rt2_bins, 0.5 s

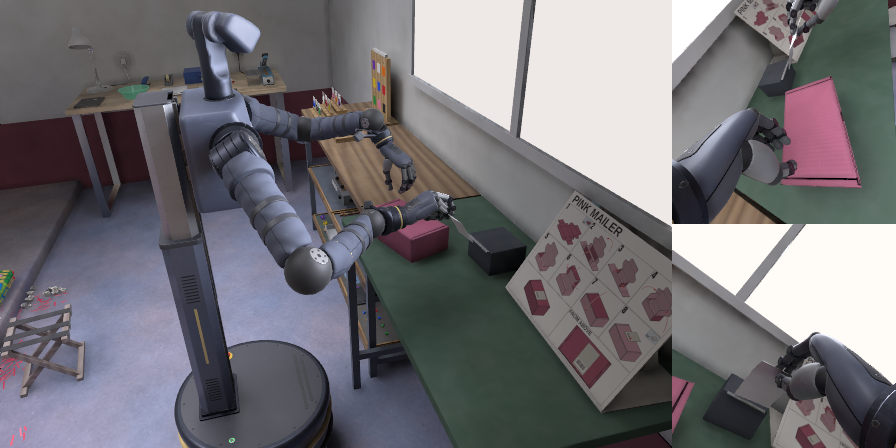R 580 -239 960, 81 7 -58, 58 5 82, 0, tips 16 44 123, 23 56 125, 6 57 124, -10 43 56, -22 42 51. L 539 44 922, -7 -6 -100, -64 77 0, 24, tips 15 -28 125, 21 -66 125, 4 -66 125, -12 -67 122, -28 -69 109. Base. Camera 55 -1359 1601, 18 86 -47, 97 -23 -6

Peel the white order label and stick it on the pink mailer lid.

0 100 210 132 128 127 156 255 128 128 128 128 128 128 128 128 128 128 128 128 128 128 128 128 128 128 128 128 128 192 128 128 128 128 128 128 128 128 128 128 128 128 128 128 128 128 128 128
